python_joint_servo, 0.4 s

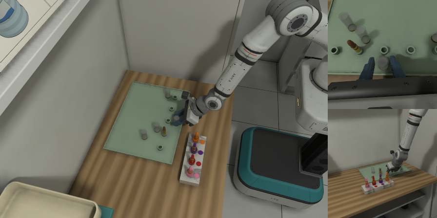R joints -30 54 106 -141 23 -19, 645 269 802, 64 8 -76, 12 -99 0, 35. Torso joints 536. Camera 513 875 1713, 18 -57 -80, -96 -28 -1
arm.servo_j([-0.518, 0.949, 1.847, -2.453, 0.402, -0.335])
arm.gripper.move(0.035)
torso.move(0.536)

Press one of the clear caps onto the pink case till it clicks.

arm.gripper.move(0.000)
